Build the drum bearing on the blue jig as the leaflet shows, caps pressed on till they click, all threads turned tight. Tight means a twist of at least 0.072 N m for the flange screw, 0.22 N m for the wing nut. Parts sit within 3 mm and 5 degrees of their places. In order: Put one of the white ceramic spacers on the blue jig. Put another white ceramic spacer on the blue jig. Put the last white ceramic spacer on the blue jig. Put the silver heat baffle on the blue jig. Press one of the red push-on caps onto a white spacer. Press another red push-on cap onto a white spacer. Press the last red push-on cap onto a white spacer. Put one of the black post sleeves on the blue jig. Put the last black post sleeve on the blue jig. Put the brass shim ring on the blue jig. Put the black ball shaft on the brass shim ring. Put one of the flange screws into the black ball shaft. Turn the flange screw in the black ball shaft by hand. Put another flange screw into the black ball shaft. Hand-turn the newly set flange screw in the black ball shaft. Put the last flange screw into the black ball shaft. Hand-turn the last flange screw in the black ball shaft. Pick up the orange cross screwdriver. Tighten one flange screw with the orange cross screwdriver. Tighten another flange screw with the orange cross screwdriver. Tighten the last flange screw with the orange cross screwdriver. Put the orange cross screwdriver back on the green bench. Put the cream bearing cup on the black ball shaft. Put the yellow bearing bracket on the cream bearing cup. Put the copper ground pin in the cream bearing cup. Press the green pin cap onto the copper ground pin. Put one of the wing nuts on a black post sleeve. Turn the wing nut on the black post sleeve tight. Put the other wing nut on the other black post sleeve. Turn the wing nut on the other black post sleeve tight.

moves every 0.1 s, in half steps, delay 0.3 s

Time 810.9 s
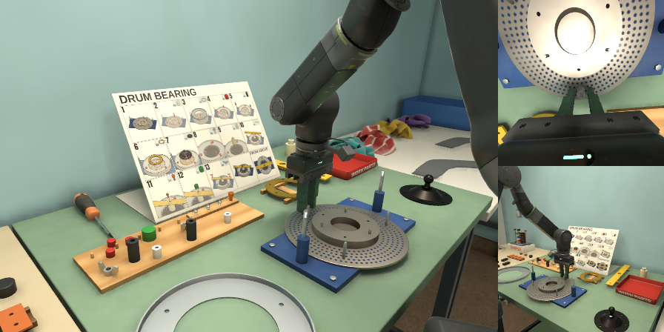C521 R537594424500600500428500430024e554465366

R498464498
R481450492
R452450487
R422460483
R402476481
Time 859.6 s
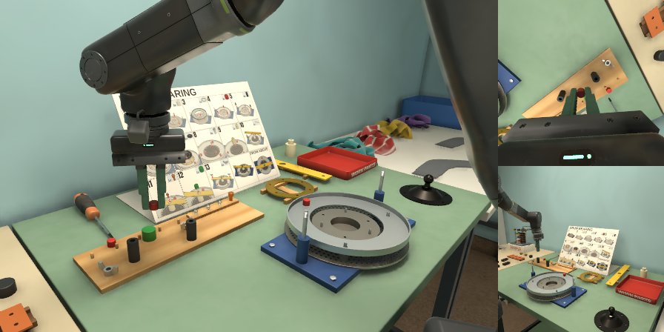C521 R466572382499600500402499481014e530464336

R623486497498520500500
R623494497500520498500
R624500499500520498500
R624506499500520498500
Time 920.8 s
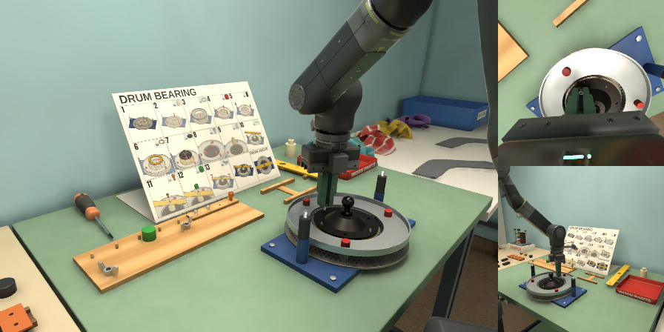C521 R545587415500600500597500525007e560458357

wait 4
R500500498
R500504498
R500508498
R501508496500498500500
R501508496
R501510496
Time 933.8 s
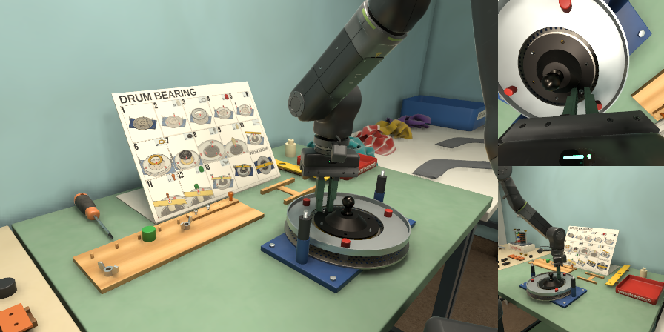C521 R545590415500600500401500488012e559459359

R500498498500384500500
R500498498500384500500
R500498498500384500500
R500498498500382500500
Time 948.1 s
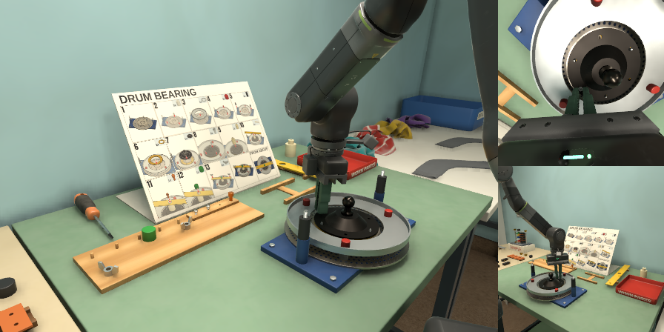C521 R543590415500600500504500400007e558460359

R506500501500612500500
R508500502500612500500
R508500500500612500500
R509500498500610500500
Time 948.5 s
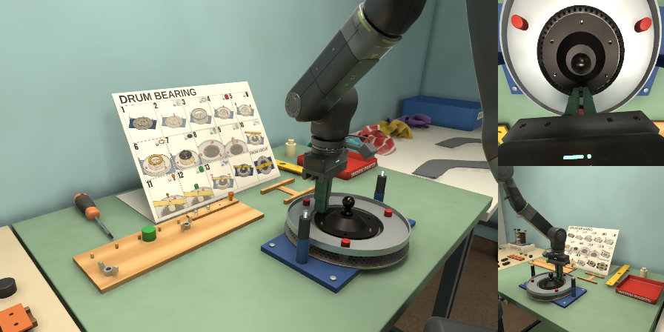C521 R544590416500600500428500430007e558460360

R509500498500610498500
R507500495500604498510
R505500497500566500505
hold
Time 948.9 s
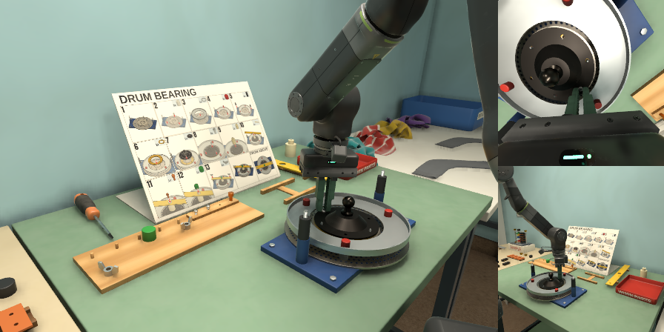C521 R545590417500600500400500506007e559460360

hold
R503500494500492500500
R501498496500454500500
R498496500500414500500
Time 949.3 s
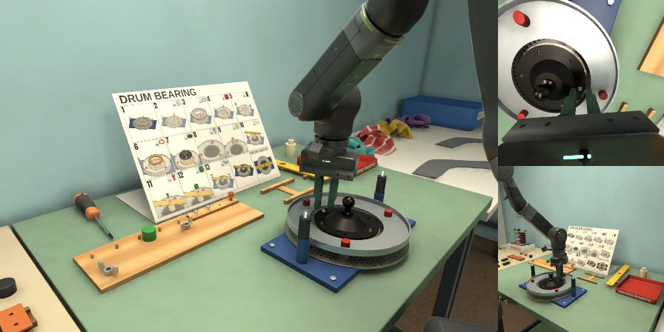C521 R545590417500600500411500545016e559460360

R496496499500396500500
R494498497500394500500
R495498495500392500500
R495498495502392500500
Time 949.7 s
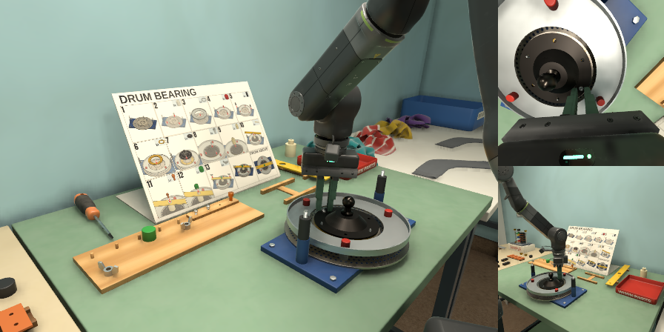C521 R545590417500600500400500503012e559460360

R497500493502394500500
R497500493500394500500
R497500493500392500500
R499502494500392500500
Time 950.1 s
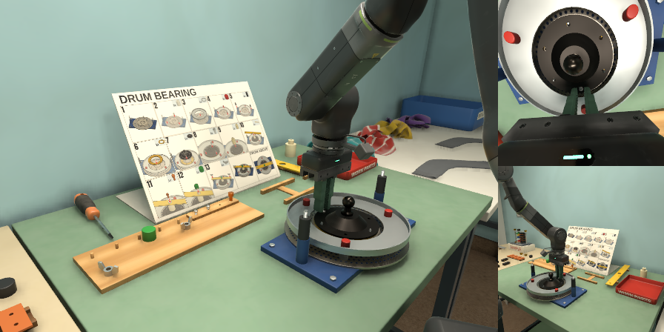C521 R544590416500600500430500429012e559460360

R502500492500394500500
R501500494502402500488
R501498494502438500500
R503500496500478500500
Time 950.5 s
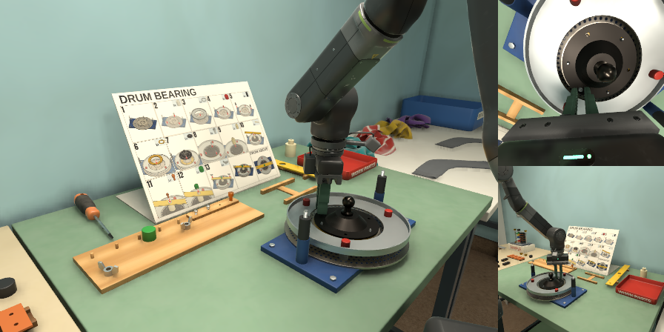C521 R543591415500600500504500400012e558460359

hold
R502500498
hold
hold
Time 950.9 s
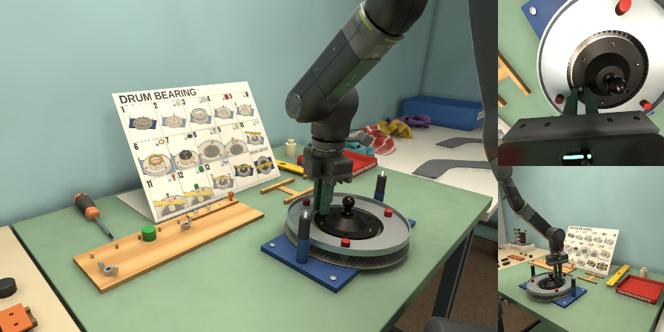C521 R543590415499600500540500408008e558459359

hold
R502500500500544498500
R502500502500588498500
R504500503500604500500
R504500503500606500500
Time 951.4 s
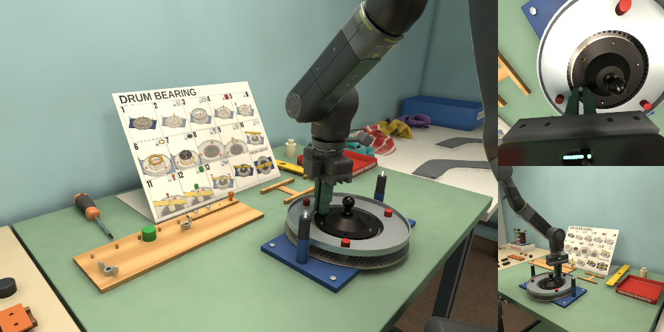C521 R543591415500600500536500407007e558459359

R506500503500606500500
R506500503500606500500
R506500501500606500500
R506500501500604498500
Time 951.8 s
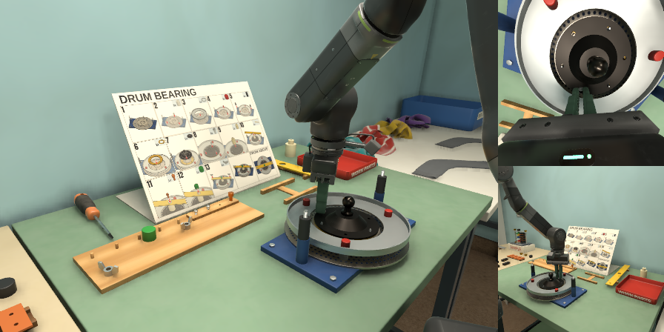C521 R543591416500600500461500408007e558460359

R508500500500604498500
R508500500500606500500
R509500498500606500500
R507500497500596500510
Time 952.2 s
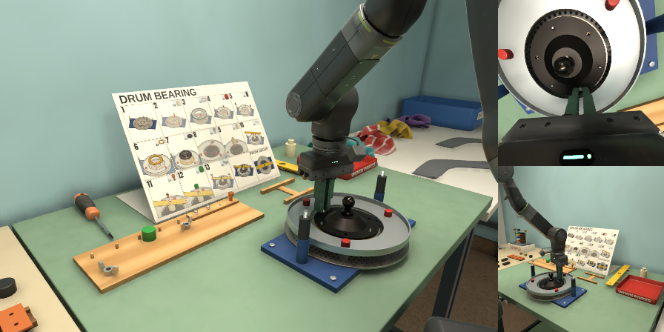C521 R544591417500600500407500463007e558460360

R505500497500560500505
hold
hold
R503500496500500498500
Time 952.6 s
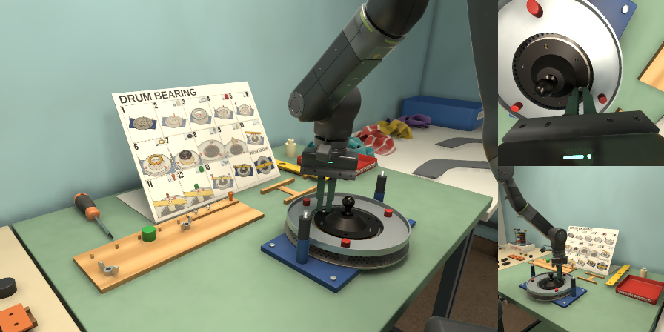C521 R545591417500600500406500534007e559460360

hold
R501500496500492500500
R500496498500458500500
R498496498500420500500
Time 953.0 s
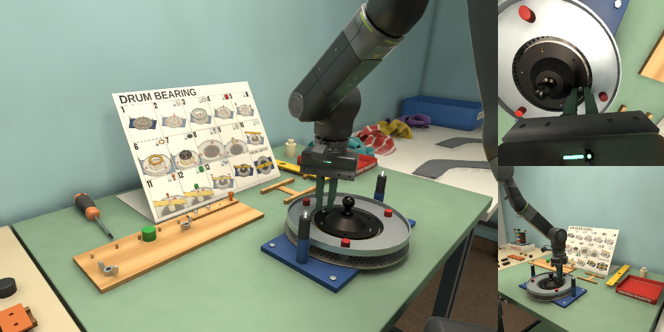C521 R545591417500600500408500539012e559460360

R496496497500402500500
R494496497500400500500
R494498497500402500500
R495500495500402500500
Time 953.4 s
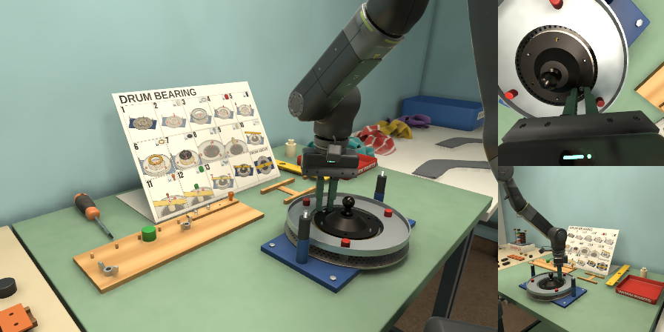C521 R545590417500600500400500499012e559460360

R497500495500400500500
R497500493500400500500
R497500493500400500500
R499502494500400500500
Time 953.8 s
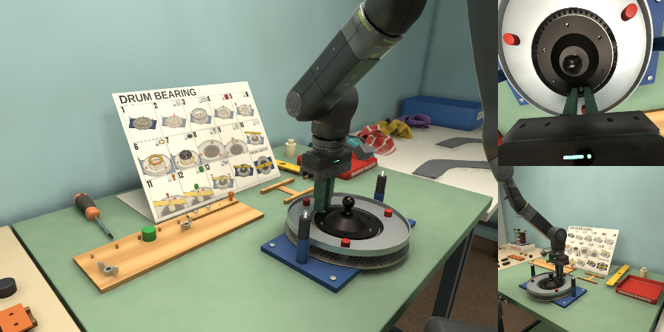C521 R544590416500600500428500431012e558460360

R501500494500402500500
R501500494500408502488
R501498494500442502500
hold
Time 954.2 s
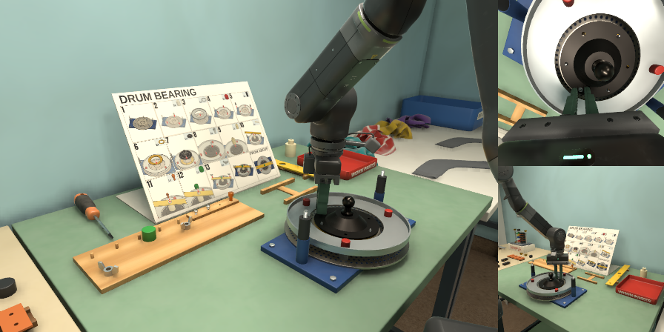C521 R543591415500600500496500400012e558460359

hold
hold
hold
R502500498500508498500
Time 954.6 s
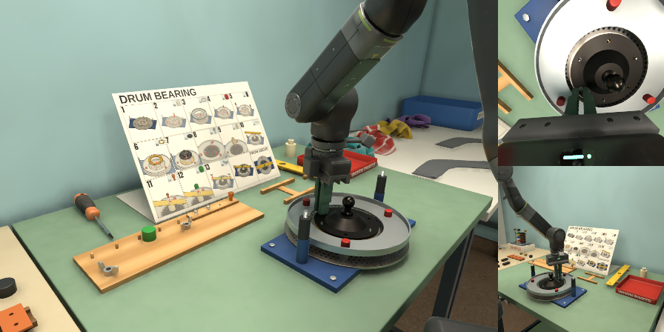C521 R543591415500600500530500405007e558460359

R502500500500550498500
R502500502500594500500
R503500505500612500500
R506500503500616500500
R506500503500618500500
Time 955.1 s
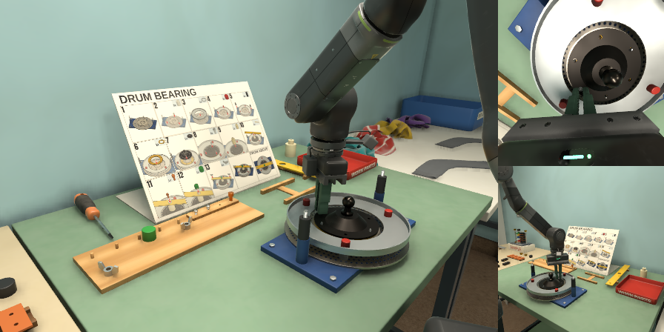C521 R543591415500600500505500400007e558460359

R506500501500618498500
R508500502500616498500
R508500500500616500500
R509500498500616500500
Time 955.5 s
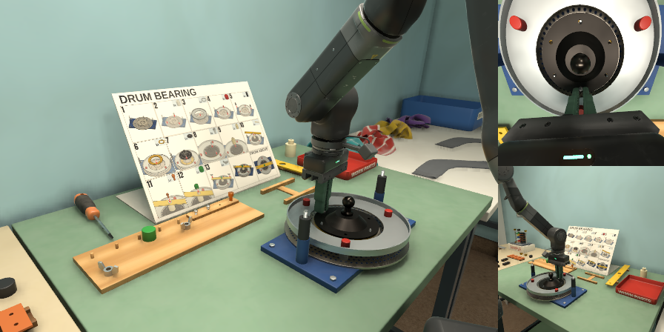C521 R544591416500600500427500432007e558460360

R509500498500608500510
R505500497500568500505
R503500496500524500500
hold
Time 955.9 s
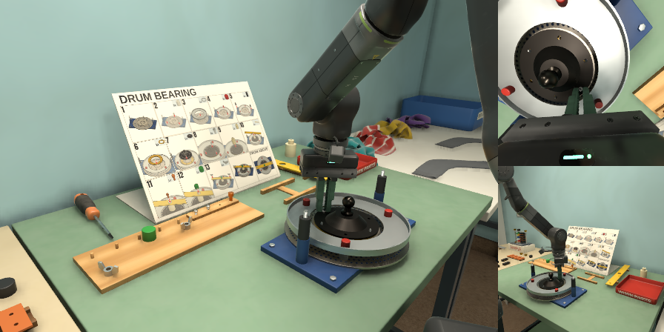C521 R545591417500600500401500512007e559460360

hold
hold
R502498498500492500500
R500496498500454498500
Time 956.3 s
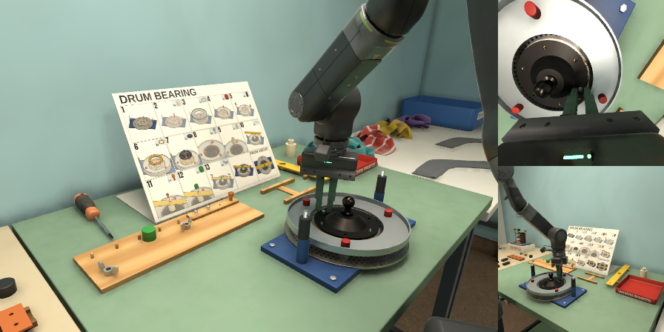C521 R545591417500600500405500531012e559460360

R498496498502410500500
R494496497500390500500
R494496497500388500500
R494500497500388500500
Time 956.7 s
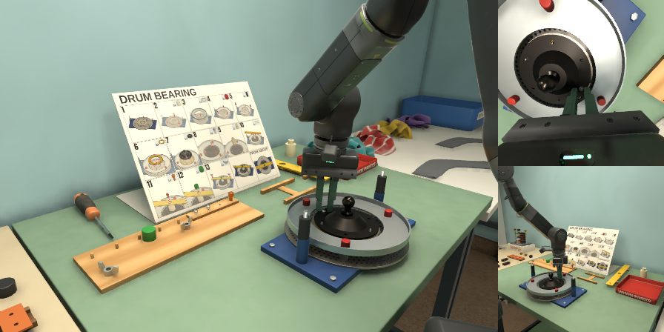C521 R545590417500600500400500508012e559460360

R495502495500388500500
R497502493500388500500
R500500492500388500500
R500500492500388500500
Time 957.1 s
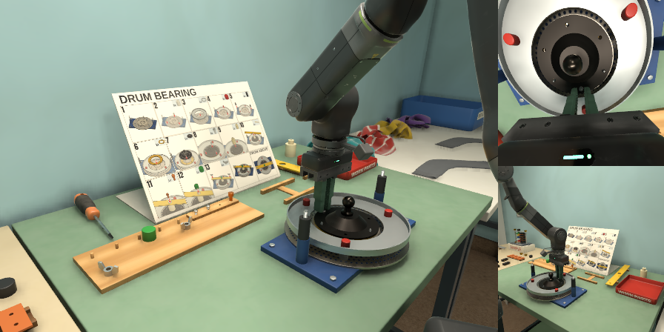C521 R544590416500600500429500430012e559460360

R499500494500396500488
R501498496502436500500
R501498496502478500500
hold
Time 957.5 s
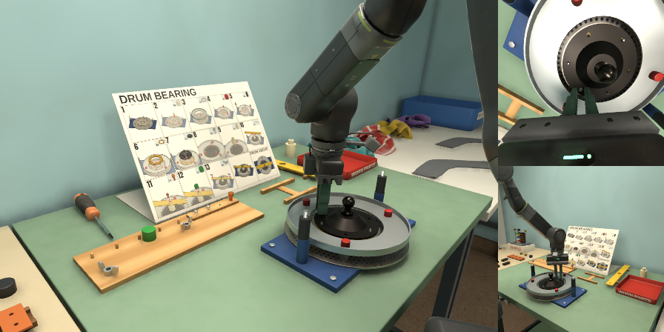C521 R543591415500600500505500400012e558460359

R500498498500508500500
R502498500500548500500
R502498502500588500500
R502498502500606500500
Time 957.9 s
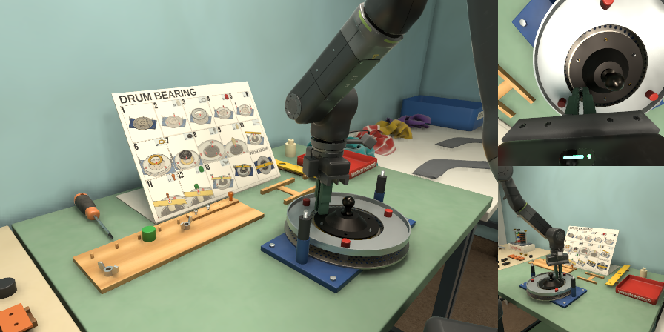C521 R543591415500600500523500403007e558460359

R504498503500610500500
R504498503500610500500
R506498503500610500500
R506498501500610500500
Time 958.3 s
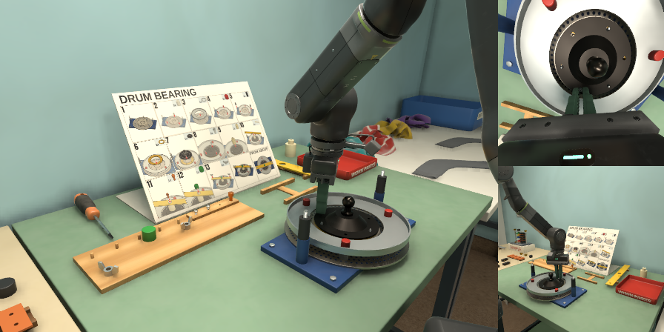C521 R543591416500600500459500409006e558460359

R506498501500610500500
R506498499500610500500
R506498499502604500510
R504498499502564498505
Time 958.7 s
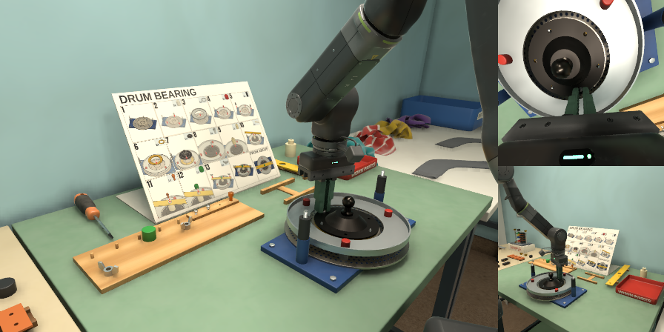C521 R544591417500600500405500469007e558460360

R502498498500522498500
R502498498500504500500
R503500496
hold
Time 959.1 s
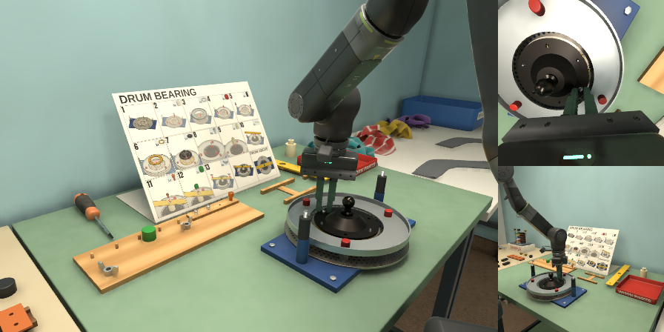C521 R545591417500600500404500527017e559460360

R501498496500492500500
R498496498500454500500
R496496497500414500500
R494496497500396500500
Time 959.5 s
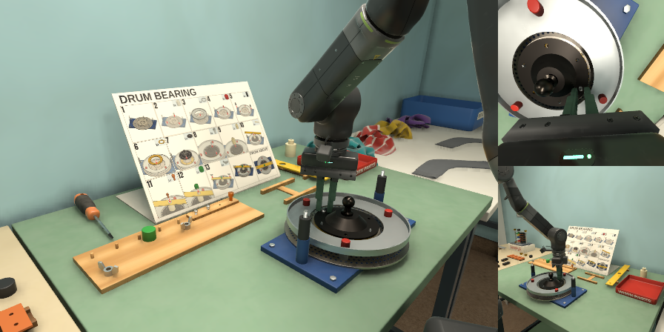C521 R545591417500600500404500528012e559460360

R494498497500392500500
R494498497500392500500
R497500495500392500500
R497502493500392500500
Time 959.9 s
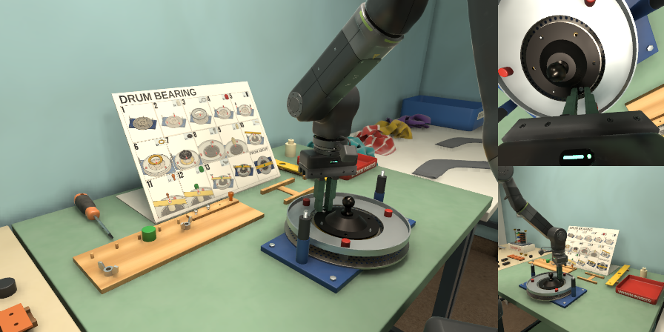C521 R544590417500600500406500465012e559460360

R498502491500392500500
R500500492500392500500
R501498494500398500488
R501498496500438500500
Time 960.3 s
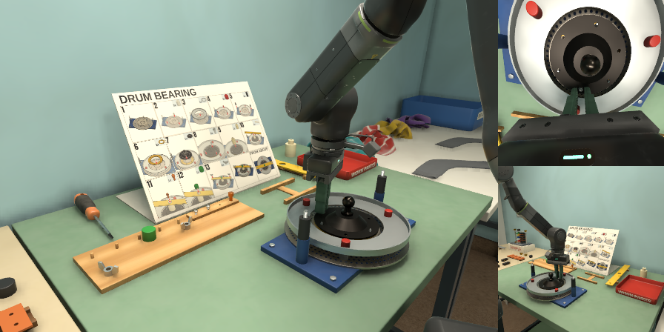C521 R543591416500600500462500407012e558460360

R500500498500478500500
hold
hold
R500498498
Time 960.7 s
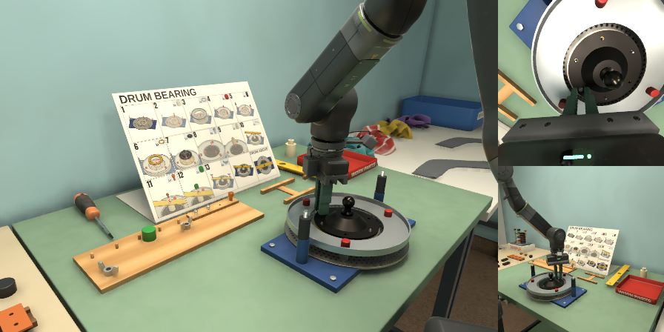C521 R543591415500600500520500402012e558460359

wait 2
R502498500502550500500
R502498502502598500500
R501498504500612500500
R502498502500614500500
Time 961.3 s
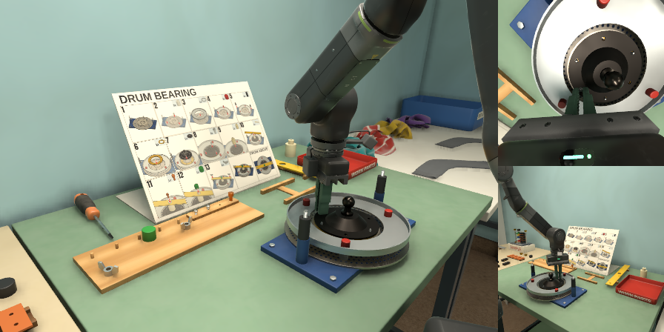C521 R543591415500600500521500402006e558460359

R504498503500616500500
R506498503500606500500
R504498501500566500500
R502498500502524500500
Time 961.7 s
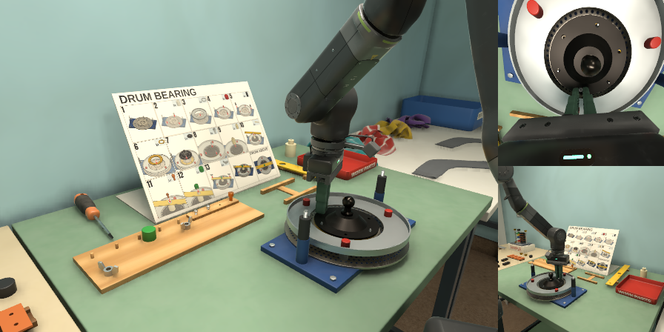C521 R543591416500600500445500417007e558460360

hold
hold
R502498498500500500510
R502498498500498500505
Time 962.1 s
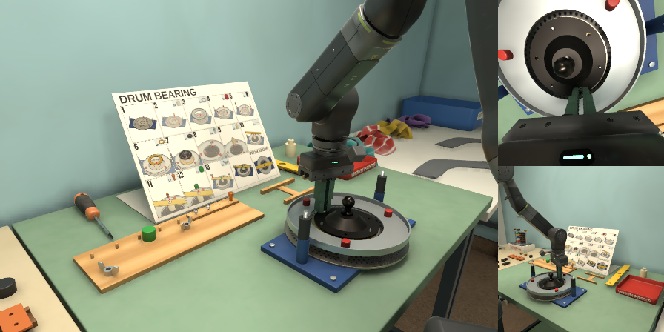C521 R544591417500600500411500455007e558460360

hold
hold
R498496498
R492478498
R482460501500498498506
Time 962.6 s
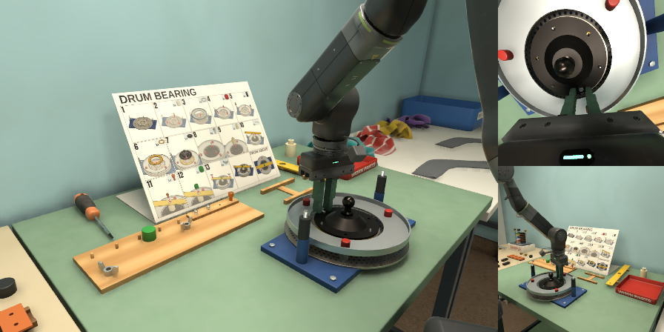C521 R544591417500600500411499455017e559460360

R450456505500494500500
R414460512500490500500
R393472516500486500500
R385484517500486500500
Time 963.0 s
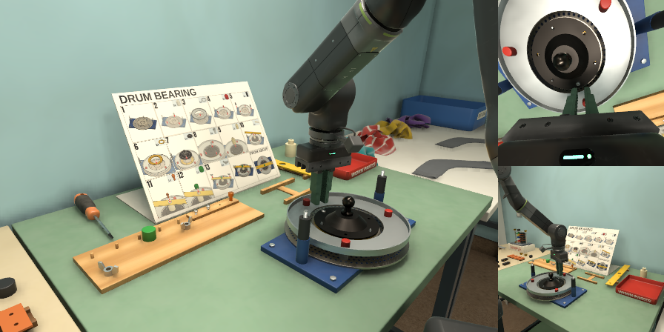C521 R541585417500600500411500454013e559459358

R383494516500486500500
R381500516500486500500
R383508516502486502500
R387514517502486502500
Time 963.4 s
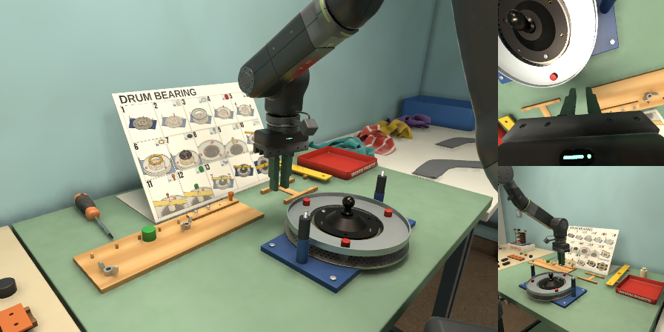C521 R517580421501600500416500445018e550461357

R399524515500488502500
R416532512500490502500
R448534506500492502500
R475532501
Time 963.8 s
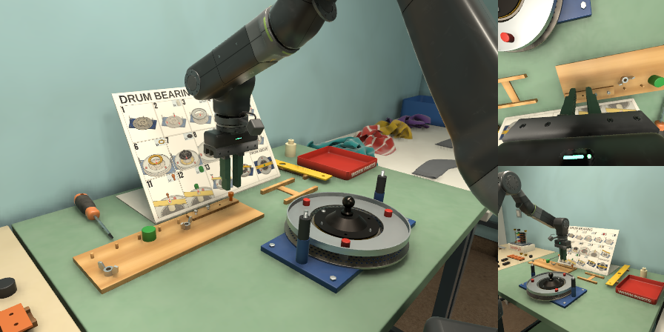C521 R492582425501600500423500436018e536471361

R492524498
R500514498502500500500
R502506498
hold
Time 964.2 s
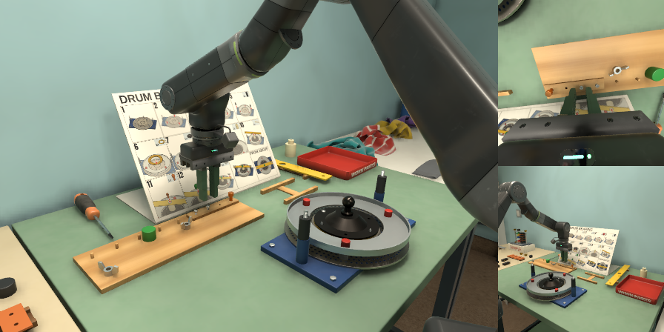C521 R481590427500600499426500433018e527480365

hold
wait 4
R501512496
R501524496500500500482
R501518496
